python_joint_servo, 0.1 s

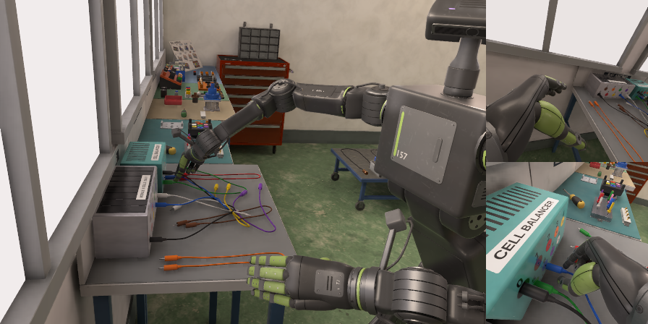R joints 84 63 -114 72 -134 65 -34, 532 -607 37, 44 -12 -89, -27 -96 0, 7, tips 15 31 124, 15 63 125, 7 44 75, -10 41 66, -21 39 59. L joints 31 50 -26 99 102 -43 14, 526 161 191, -2 -85 -53, -96 17 -23, 96, tips 15 12 123, 21 -106 124, 4 -106 125, -13 -107 122, -28 -104 102. Torso joints 458. Base. Camera 833 653 602, -37 -86 -36, -92 38 6
right.servo_j([1.468, 1.095, -1.984, 1.251, -2.331, 1.134, -0.586])
right.gripper.move(0.007)
right.move_thumb(0.015, 0.031, 0.124)
right.move_index(0.015, 0.063, 0.125)
right.move_middle(0.007, 0.044, 0.075)
right.move_ring(-0.010, 0.041, 0.066)
right.move_little(-0.021, 0.039, 0.059)
left.servo_j([0.542, 0.867, -0.459, 1.727, 1.772, -0.746, 0.236])
left.gripper.move(0.096)
left.move_thumb(0.015, 0.012, 0.123)
left.move_index(0.021, -0.106, 0.124)
left.move_middle(0.004, -0.106, 0.125)
left.move_ring(-0.013, -0.107, 0.122)
left.move_little(-0.028, -0.104, 0.102)
torso.move(0.458)
base.move(0.000, 0.000, 0.000)

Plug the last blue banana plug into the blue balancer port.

right.servo_j([1.474, 1.101, -1.983, 1.257, -2.330, 1.138, -0.592])
right.gripper.move(0.001)
right.move_thumb(0.015, 0.035, 0.124)
right.move_index(0.015, 0.058, 0.125)
